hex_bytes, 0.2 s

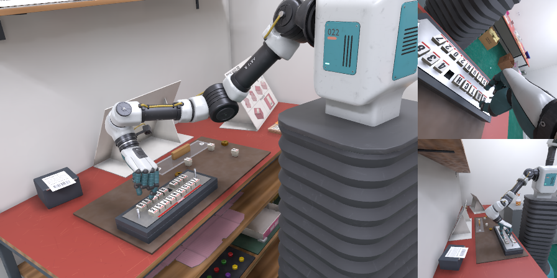R -228 545 885, -13 97 -22, 81 -2 -58, 18, tips 15 24 124, 15 70 125, 6 43 72, -10 40 63, -22 40 56. Base. Camera 637, -3 40 92, 100 7 0

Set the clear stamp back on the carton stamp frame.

7F48097C6800800800CE88008008008008008008008008008018018107FE7FC810800800800
